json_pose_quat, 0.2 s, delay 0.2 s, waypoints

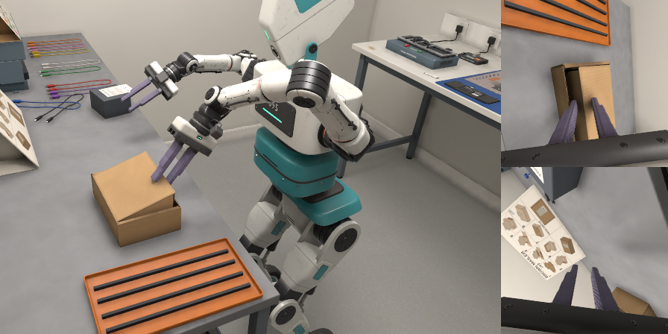R 449 -415 1004, 91 14 -39, -38 68 -63, 30. L 510 33 991, 64 1 -77, 77 1 64, 32. Base. Camera 887 1014 1708, -47 -70 -54, -85 51 8
{"right": {"position": [0.449, -0.415, 1.004], "rotation": [0.526, -0.364, 0.751, -0.162], "gripper": 0.030}, "left": {"position": [0.510, 0.033, 0.991], "rotation": [0.237, 0.660, 0.670, 0.244], "gripper": 0.032}, "base": [0.000, 0.000, 0.000]}

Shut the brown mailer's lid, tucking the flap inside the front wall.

{"right": {"position": [0.384, -0.483, 0.996], "rotation": [0.517, -0.461, 0.691, -0.206]}, "left": {"position": [0.501, 0.032, 0.990], "rotation": [0.135, 0.689, 0.698, 0.140], "gripper": 0.056}, "base": [0.000, 0.000, -0.001]}
